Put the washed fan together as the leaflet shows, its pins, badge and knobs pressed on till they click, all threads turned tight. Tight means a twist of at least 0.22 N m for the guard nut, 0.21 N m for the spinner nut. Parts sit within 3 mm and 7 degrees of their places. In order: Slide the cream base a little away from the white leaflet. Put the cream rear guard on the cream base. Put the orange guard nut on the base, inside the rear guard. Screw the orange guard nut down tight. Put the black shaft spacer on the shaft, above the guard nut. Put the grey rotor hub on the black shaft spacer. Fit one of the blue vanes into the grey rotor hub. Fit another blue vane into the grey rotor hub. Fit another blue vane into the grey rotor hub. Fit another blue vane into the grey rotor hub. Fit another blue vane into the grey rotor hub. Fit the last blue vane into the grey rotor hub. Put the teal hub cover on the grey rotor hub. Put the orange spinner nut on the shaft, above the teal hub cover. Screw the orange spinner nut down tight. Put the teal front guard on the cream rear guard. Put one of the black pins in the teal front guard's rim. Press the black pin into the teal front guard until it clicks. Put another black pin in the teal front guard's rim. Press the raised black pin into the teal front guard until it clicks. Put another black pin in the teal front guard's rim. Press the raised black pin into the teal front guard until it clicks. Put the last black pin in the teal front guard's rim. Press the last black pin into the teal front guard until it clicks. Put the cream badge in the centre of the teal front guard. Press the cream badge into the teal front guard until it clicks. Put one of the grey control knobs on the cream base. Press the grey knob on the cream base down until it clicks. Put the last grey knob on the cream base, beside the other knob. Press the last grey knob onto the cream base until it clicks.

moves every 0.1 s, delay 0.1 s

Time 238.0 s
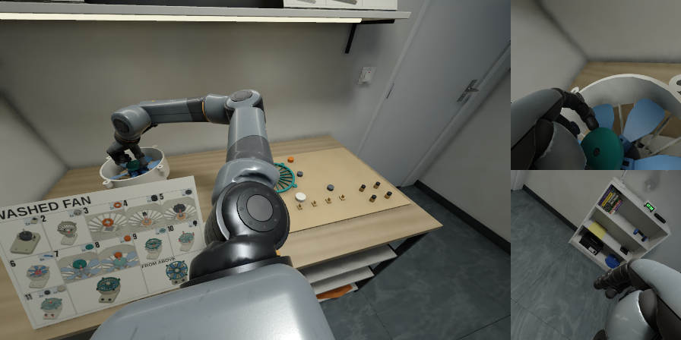C540 R609571188499600500597501525096t517487622i529606623m506607625r482607621e531531109 L384600377498600499597502475034t517488612i527420614m506456567r487459559e493540356 E576540

L500508500
hold
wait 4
Lt500499500i500501500
Lt500501501i500499501
Lt500502502i500499502
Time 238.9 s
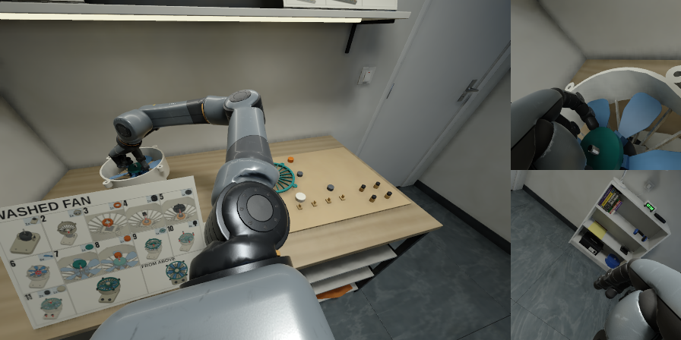C540 R609571188499600500597501525096t517487622i529606623m506607625r482607621e531531109 L384602377498600499597502475035t517489612i527419614m506456567r487459559e492540356 E576540

Lt500502503i500498503
Li500498503
Lt500501502
Lt500502502
L500499501t500501502m500500501r500500501
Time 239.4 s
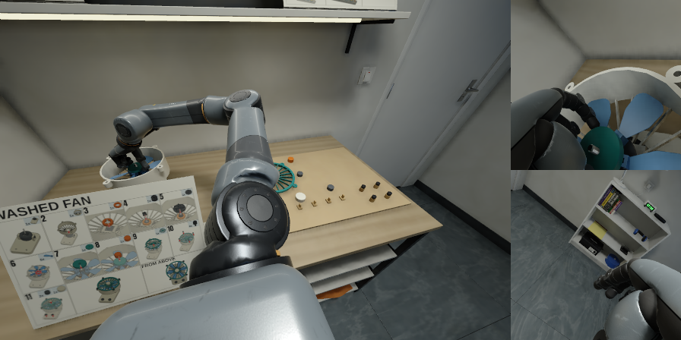C540 R609571188499600500597501525096t517487622i529606623m506607625r482607621e531531109 L384602377498600499597502475038t517491615i527416618m506456567r487459559e492540356 E576540

L500489500
L500479500
L500475500m500500503r500501503
L500476500m500500504r500501504
L499485500m500500505r500501505
